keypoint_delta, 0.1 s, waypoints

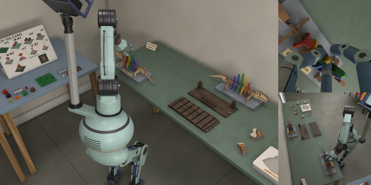R -135 1151 1854, 44 84 31, 84 -27 -46, 9, tips 0 -6 146, 17 10 147, -7 9 145. Base. Camera 1282, -3 64 77, 100 5 0

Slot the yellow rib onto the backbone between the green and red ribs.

R500500501504500496496502500t500499500i500500500m500499499 B500500500
